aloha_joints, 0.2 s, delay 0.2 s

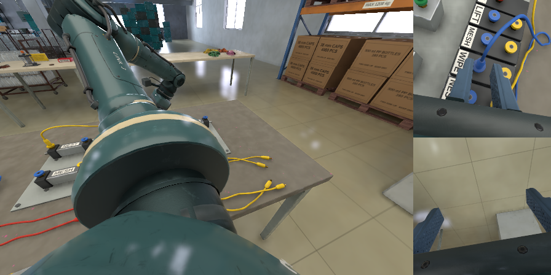R joints 114 93 -71 109 -82 112 -162, 335 -471 266, 34 0 -94, 0 100 0, 110. L joints 26 129 -71 95 105 -94 -29, 18 645 111, -70 -5 -71, -7 100 0, 23. Torso joints 258. Base. Head 68 39. Camera 62 79 417, 29 72 -63, 93 -38 0
[0.457, 2.248, -1.238, 1.660, 1.824, -1.644, -0.500, 0.21, 1.998, 1.619, -1.238, 1.910, -1.426, 1.959, -2.826, 1.00, 0.258, 0.000, 0.000, 0.000, 1.183, 0.682]

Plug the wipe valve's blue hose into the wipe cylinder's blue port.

[0.577, 2.348, -1.169, 1.595, 1.896, -1.639, -0.660, 0.19, 1.998, 1.619, -1.238, 1.910, -1.426, 1.959, -2.825, 1.00, 0.258, 0.000, 0.000, 0.000, 1.180, 0.682]
